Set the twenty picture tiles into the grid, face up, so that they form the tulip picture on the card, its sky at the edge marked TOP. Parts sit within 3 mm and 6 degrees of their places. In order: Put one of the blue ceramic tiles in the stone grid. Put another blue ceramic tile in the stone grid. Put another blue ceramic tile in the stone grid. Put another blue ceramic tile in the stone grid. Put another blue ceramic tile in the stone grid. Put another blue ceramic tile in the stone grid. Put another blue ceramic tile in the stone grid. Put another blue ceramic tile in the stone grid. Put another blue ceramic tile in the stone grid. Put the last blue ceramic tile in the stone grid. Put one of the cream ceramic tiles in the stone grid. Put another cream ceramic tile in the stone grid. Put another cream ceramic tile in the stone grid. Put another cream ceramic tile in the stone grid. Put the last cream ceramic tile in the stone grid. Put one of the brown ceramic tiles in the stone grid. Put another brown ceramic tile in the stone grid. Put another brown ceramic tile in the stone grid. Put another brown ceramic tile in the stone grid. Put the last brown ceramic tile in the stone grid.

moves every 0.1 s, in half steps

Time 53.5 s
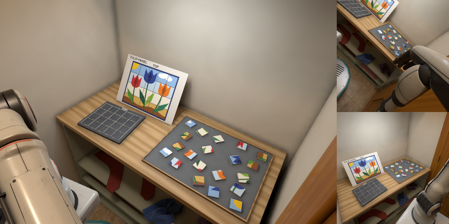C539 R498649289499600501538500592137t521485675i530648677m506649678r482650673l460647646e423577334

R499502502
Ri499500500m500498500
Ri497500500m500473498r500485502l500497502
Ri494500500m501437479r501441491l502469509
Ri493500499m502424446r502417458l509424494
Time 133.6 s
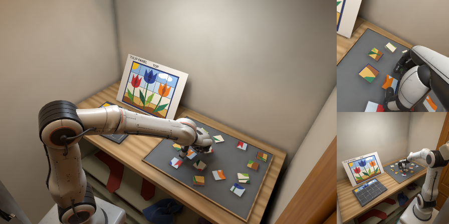C539 R535708432491599509570500572030t523531657i523602659m509562605r486557594l469556584e436602358

R499526502500502500500
R499528502
R497522500
R500516500
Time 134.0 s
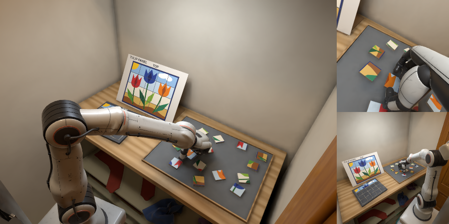C539 R535712432491599509570500571030t523531657i523602659m509562605r486557594l469556584e438602359

R500512500
hold
hold
hold
Rt501505498i501495498
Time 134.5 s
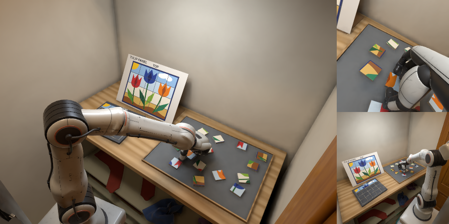C539 R535714432491599509570500571030t523531657i523602659m509562605r486557594l469556584e439602359

hold
Ri500496498
Ri500496499
Rt499497501i500499499
Rt499499501i500497499m500500499r500500499l501500499
Rt499501500i500497499m500500496r500500496l501501497
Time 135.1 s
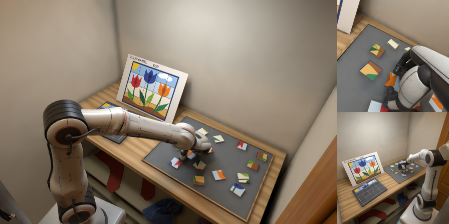C539 R535714432492599509570500571025t523533656i524596656m509562605r486557594l469556584e439602359

Rt501505498i501494499m500500495l501501496
R500498500i501494499m500500495r500500496l501501496
R498490499t501506497i501493498m500500496r500500496l500501497
R492480504t500507497i501492497m500500496r500500496l500501497
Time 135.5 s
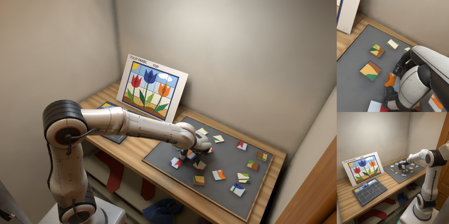C539 R535713432491599509570500571024t524533655i524595657m509562598r486557588l470557579e438602359

R483472512m500500496r500501496l500501497
R469470521500496500500t500508498m500500496r500501496l500501497
R452472530500494500500m500500496r500501496l500501497
R434478542499494502500m500500496r499501496l500501497
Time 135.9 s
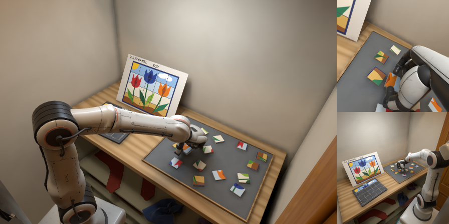C539 R528706437492599509569499572025t524533655i524595657m509562593r486558583l469558575e432601356

R422488550499492502500
R414496554500490500500m500501497r499502498l500501498
R413500555502490501500
R414500556502490501500
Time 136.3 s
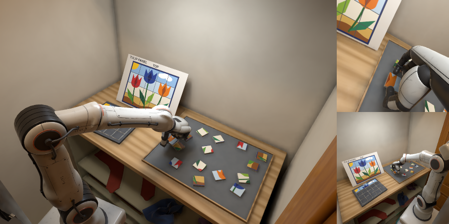C539 R510704448491599507564500577025t524533655i524595657m509563589r485560580l469560572e426601352

R414502556502492501500m500501500r500502499
R412500557502492501500
R412500557500490503500
R413502555502490504500
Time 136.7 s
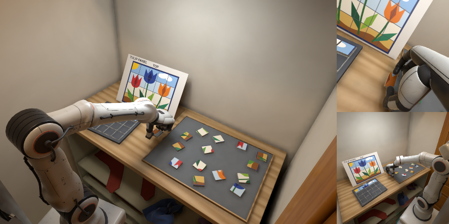C539 R491704460491599506559500581025t524533655i524595657m509564589r486561580l469560572e424601349

R410502558502490504500
R413502555502490501500
R413502555502492501500
R417502553502492504500
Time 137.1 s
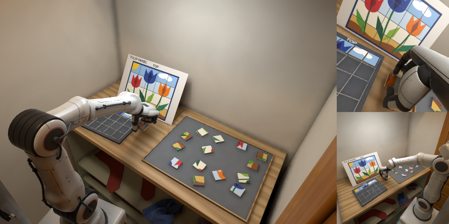C539 R471704472491599506554500584025t524533655i524595657m509564589r486561580l469560572e426601350

R420502553502492504500
R430508543502492501500
R448514532502494501500
R467514522
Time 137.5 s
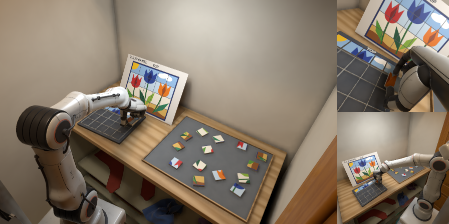C539 R456705482491599505549500587025t524533655i524595657m509564589r486561580l469560572e428601355

R481514513502498504500
R491512505
hold
hold
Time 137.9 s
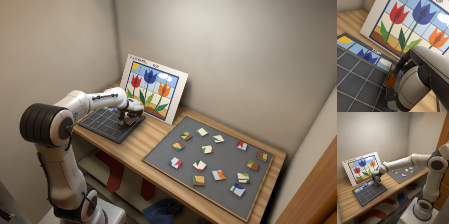C539 R453708484489599506548500588025t524533655i524595657m509564589r486561580l469560572e429601357

hold
hold
hold
R503500500
hold
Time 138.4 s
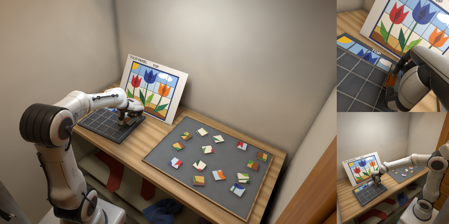C539 R453708484489599506548500588025t524533655i524595657m509564589r486561580l469560572e429601357

R501502498
hold
hold
R503506500501498498500
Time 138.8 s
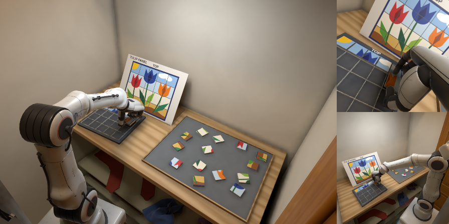C539 R453708484489599506548500588025t524533655i524595657m509564589r486561580l469560572e429601357

R504512501
R503514503
R502512501
R500508500
